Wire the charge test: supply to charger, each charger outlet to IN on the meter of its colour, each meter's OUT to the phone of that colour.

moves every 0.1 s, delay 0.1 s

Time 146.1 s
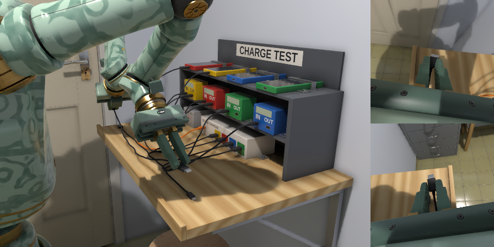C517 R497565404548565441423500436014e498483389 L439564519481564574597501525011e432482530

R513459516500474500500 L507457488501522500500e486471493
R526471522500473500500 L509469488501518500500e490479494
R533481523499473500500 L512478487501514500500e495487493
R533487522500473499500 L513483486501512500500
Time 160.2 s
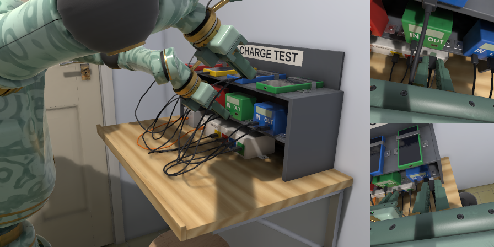C517 R532528421568565535545501411011e482496332 L526563465568565535545502411014e448525506

L499500501
hold
hold
hold
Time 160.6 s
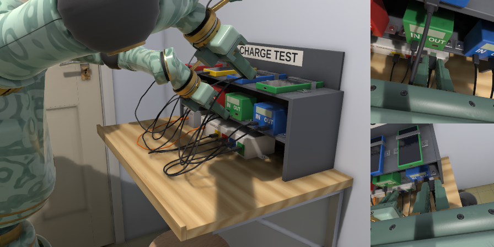C517 R532528422568565535545501411011e482496332 L525563465568565535545502411014e448525506

hold
L505499502500500499500
L509499504500501499500
L509499504500501499500
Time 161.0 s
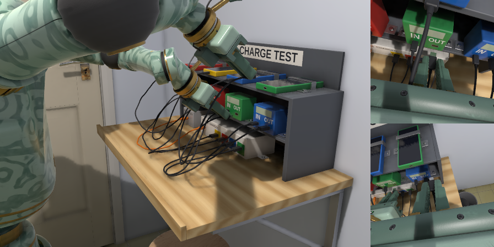C517 R532528421568565535545501411011e482496332 L527563466568564535545501411014e448525506

L508499504
L507499504
L508499505
L510499506
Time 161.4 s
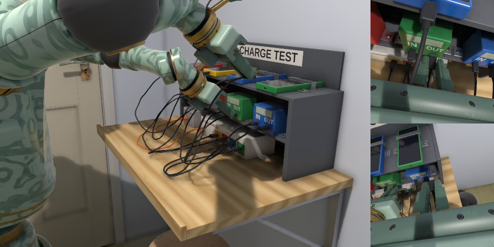C517 R532528421568565535545501411011e482496332 L530563467569564534544501410014e448525505

L511499506
hold
hold
L508500505
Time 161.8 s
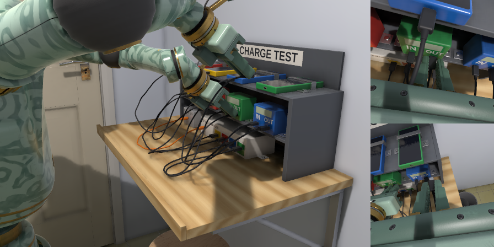C517 R531528421568565535545501411011e482496332 L531563468567565534544501410014e448525505

hold
hold
L505500503
L502500502501500498510
L502500501501500498509
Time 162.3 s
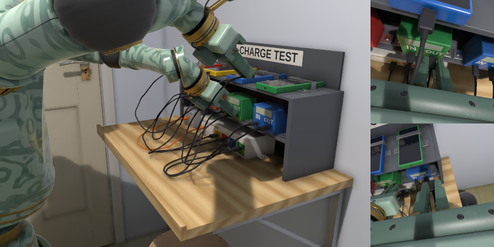C517 R532528421568565535545501411011e482496332 L531563468568565534544501410014e448525505

hold
hold
L497497499
L488489495e500493505
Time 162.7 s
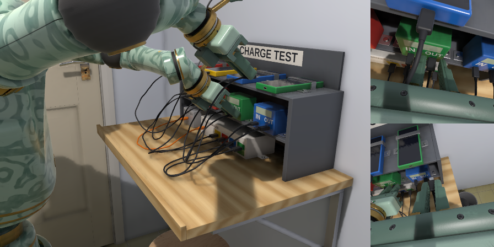C517 R532528421568565535545501411011e482496332 L532563468569564535544501410023e448525505

L478479490
L468471484
R499499501 L462465482
R498500504 L460462484500499500500
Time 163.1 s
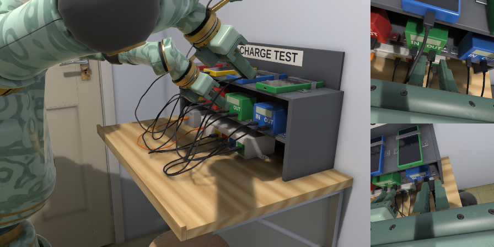C517 R532528422568565535545501411011e482496332 L521553463569564535544501410023e448520507

R498501509 L462461490500497501500e500471502
R496503519 L466460507500494501500e498461507
R496505529 L470461525500489501505
R504513534 L470468536500484501500
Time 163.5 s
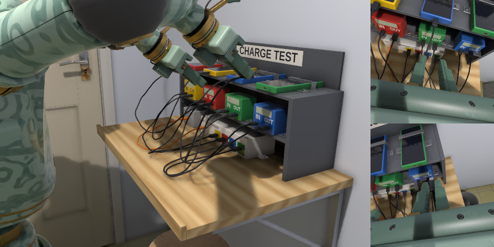C517 R531529427568565534545501411011e487492339 L506536463567564539549501413024e447504511

R513520532 L469476537500480501500
R517521522e515502526 L475486527500482501500
R516518513e509502515 L482494516500486501500
R510510505 L490498508500492501500
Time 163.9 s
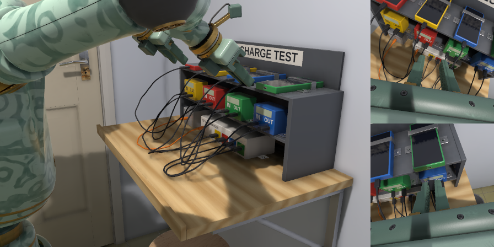C517 R537537439568565534545501411011e494491350 L495528476555564554569501428028e441486515

hold
hold
hold
hold
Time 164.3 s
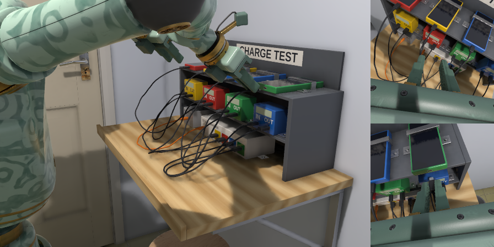C517 R538539440568565535545501411011e494492351 L493527477552564556573501431028e441484514

hold
L499499499
L499499498
hold
L500500500
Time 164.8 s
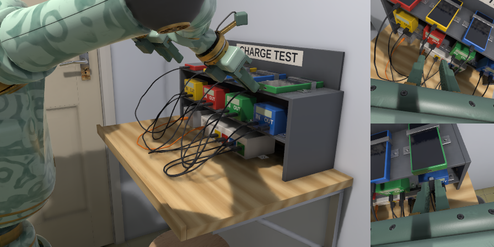C517 R538539440568565535545501411011e494492351 L493527477552564556573501431028e441484514

hold
hold
R503499503500500499500
R507499505500499498500
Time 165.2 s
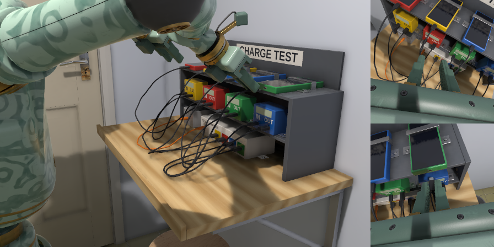C517 R539539441568565534545501411011e494492351 L493527477552564556573501431028e441484514

R508499505
R507499504
R506499504
R507499504
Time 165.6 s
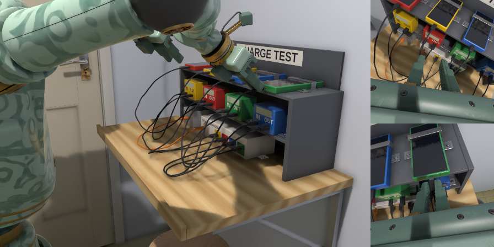C517 R542539442568564535546500411011e495492353 L493527477552564556573501431028e441484514

R509499504
R510499505501500499500
R508499504
hold
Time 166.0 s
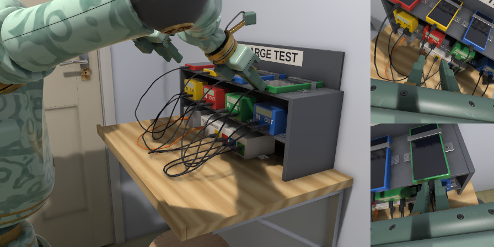C517 R543539443567565535546500411011e495492354 L493527477552564556573501431028e441484514

hold
R505499503
R503499502501500498510
R503499502501500498509
hold
